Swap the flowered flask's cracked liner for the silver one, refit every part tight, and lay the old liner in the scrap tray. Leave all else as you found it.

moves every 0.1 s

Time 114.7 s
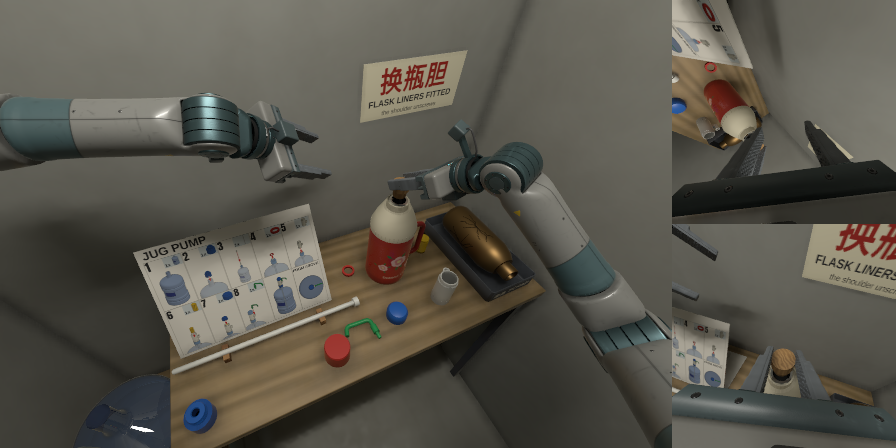C545 R539606391453558567582500557040e618615295 L493586388551557564467444576076e375544325

R500499499
hold
R500500499
R501505499
R501512499
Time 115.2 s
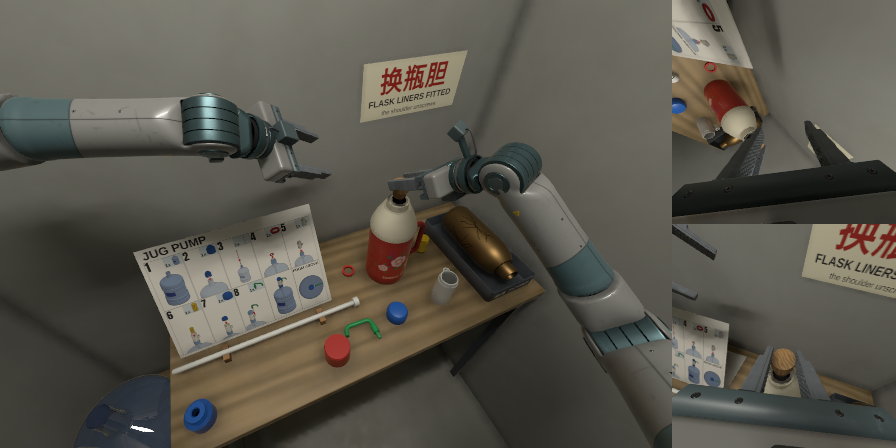C545 R539606392454558567582500557040e618615295 L493586388551557564467444576076e375544325

R501517499
R501519499
R501519499
R501520499
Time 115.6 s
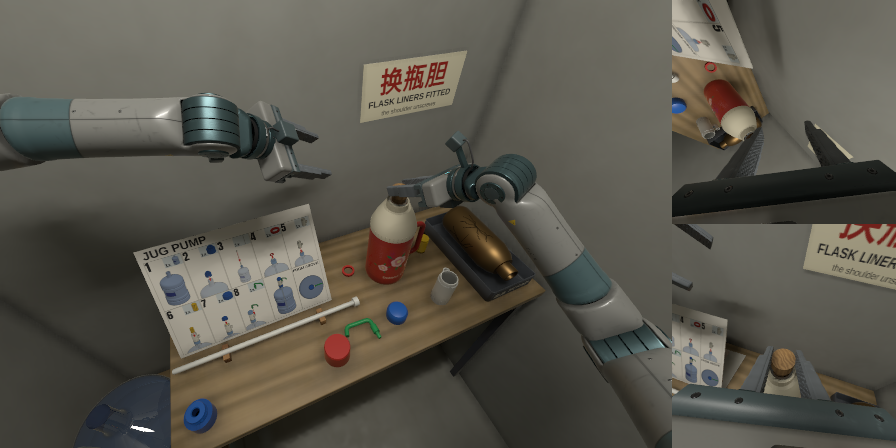C545 R539611392453557568582500557040e618618293 L493586388551557564467444576076e375544325

R501524499
R500526499
R500521499
R500515499
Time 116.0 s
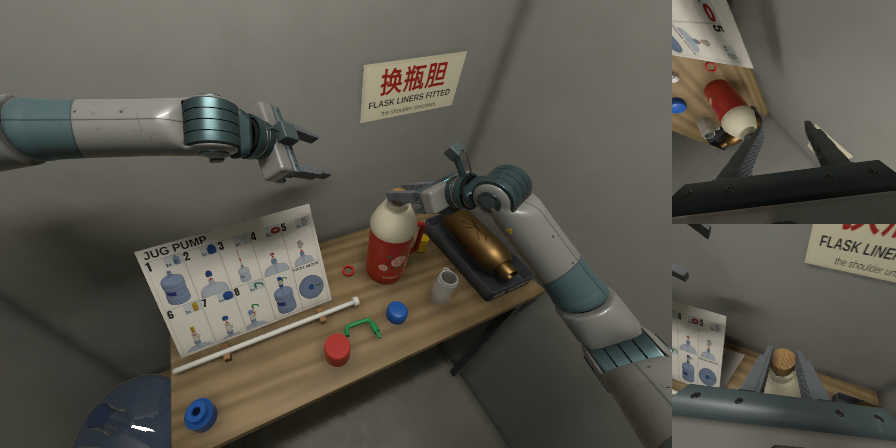C545 R539614392453556568582500557040e618620291 L493586388551557564467444576076e376544326

R500515499
hold
hold
R500508499
R500501499497501498528
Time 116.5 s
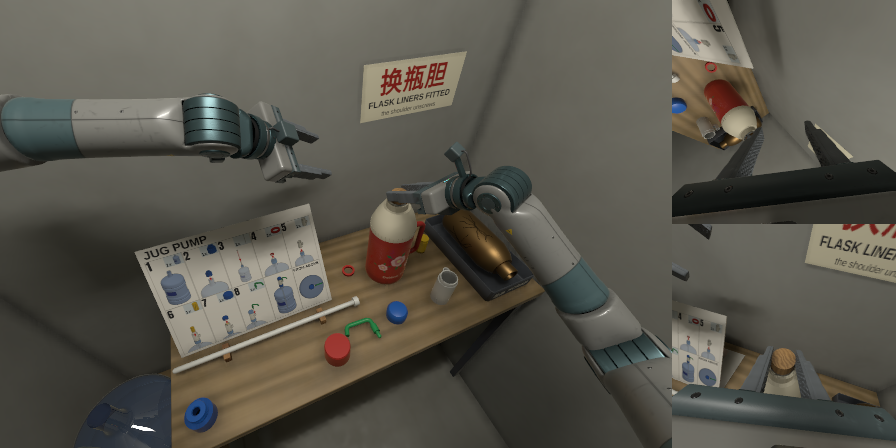C545 R539615393452555568582500557040e619620291 L493586389551557564467444576076e376544326

R500500499
hold
hold
R501494496
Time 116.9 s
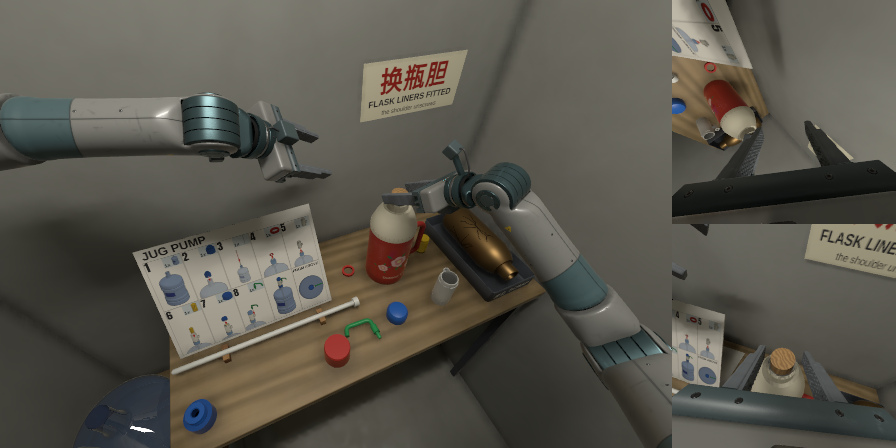C545 R539615392454558567582500557068e618619291 L493586388551558564467444576076e375544325

R504488491
R508479486500499500503
R509469473500498500500
R506465460500495500507
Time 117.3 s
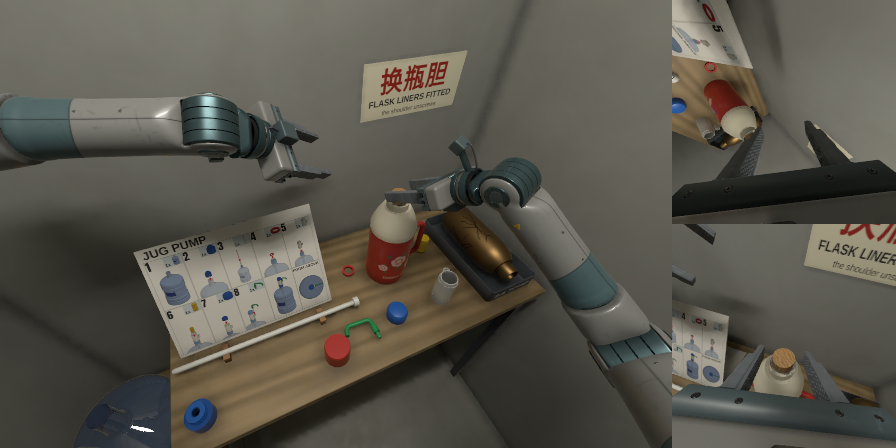C545 R541610389453558567582500557071e621617291 L493586388551557564467444576076e375544325

R493475447500491499500
R479490438499487499506
R468504434499485498500
R461512432499483499507
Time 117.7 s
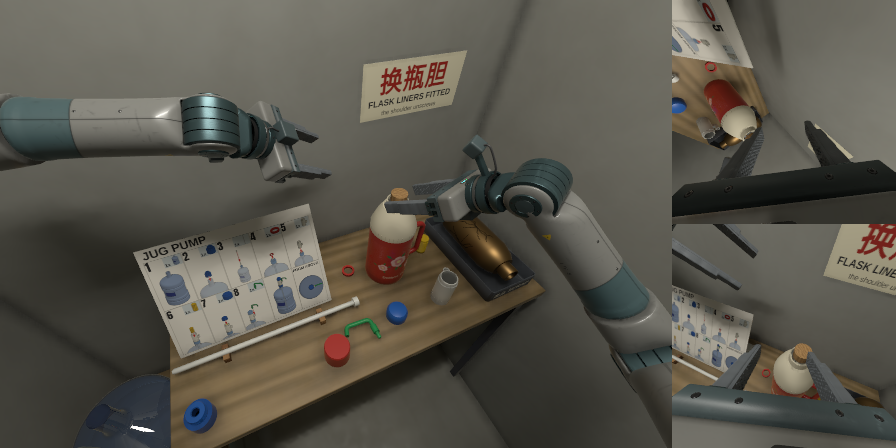C545 R536605372447558562575499566084e625616288 L493586388551557564467444576076e375544325

R459518432499482499500
R460522433499481499505
R462529435499481498500
R464535438499480498503
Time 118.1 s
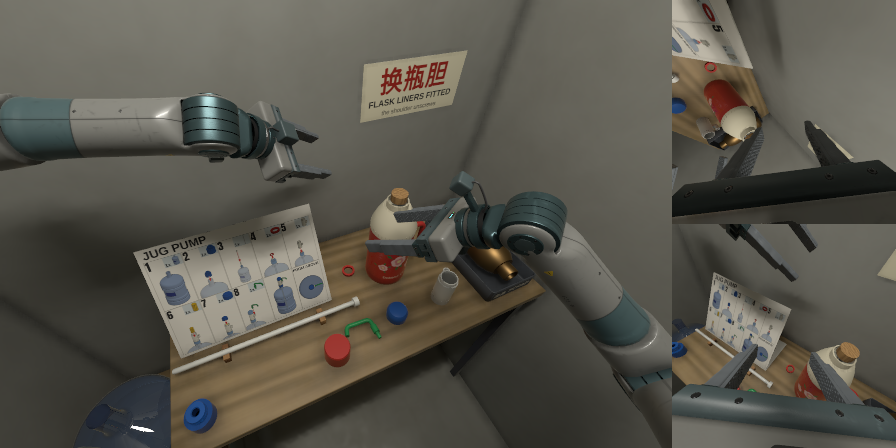C545 R524611352438560550562499579096e626620282 L493586388551557564467444576076e375544325

R467544443499480498500
R471552450498479498500e502518473
R476560458499479499500e502516471
R481566465499480499500e504515470
